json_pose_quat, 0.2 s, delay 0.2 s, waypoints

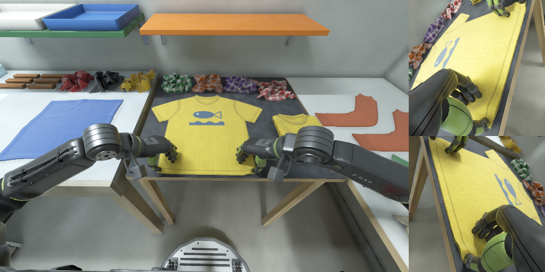R 373 -138 16, 1 1 -100, 70 71 1, 34, tips 15 22 124, 21 71 126, 4 71 125, -12 71 122, -28 74 109. L 372 136 16, 1 -1 -100, -71 70 -1, 35, tips 15 -21 124, 21 -71 125, 4 -72 125, -12 -72 122, -27 -74 109. Base. Camera 98 1 472, 66 1 -75, 2 -100 0
{"right": {"position": [0.373, -0.138, 0.016], "rotation": [0.005, 0.380, 0.925, 0.005], "gripper": 0.034, "thumb": [0.015, 0.022, 0.124], "index": [0.021, 0.071, 0.126], "middle": [0.004, 0.071, 0.125], "ring": [-0.012, 0.071, 0.122], "little": [-0.028, 0.074, 0.109]}, "left": {"position": [0.372, 0.136, 0.016], "rotation": [0.002, -0.387, 0.922, -0.006], "gripper": 0.035, "thumb": [0.015, -0.021, 0.124], "index": [0.021, -0.071, 0.125], "middle": [0.004, -0.072, 0.125], "ring": [-0.012, -0.072, 0.122], "little": [-0.027, -0.074, 0.109]}, "base": [0.000, 0.000, 0.000]}

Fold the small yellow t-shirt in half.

{"right": {"position": [0.373, -0.134, 0.014], "rotation": [0.001, 0.380, 0.925, -0.002], "gripper": 0.021, "thumb": [0.015, 0.028, 0.124], "index": [0.021, 0.062, 0.126], "middle": [0.004, 0.063, 0.125], "ring": [-0.012, 0.063, 0.122], "little": [-0.028, 0.065, 0.109]}, "left": {"position": [0.372, 0.133, 0.014], "rotation": [0.000, -0.388, 0.922, -0.002], "gripper": 0.022, "thumb": [0.015, -0.026, 0.124], "index": [0.021, -0.062, 0.126], "middle": [0.004, -0.064, 0.125], "ring": [-0.012, -0.063, 0.122], "little": [-0.028, -0.065, 0.109]}}
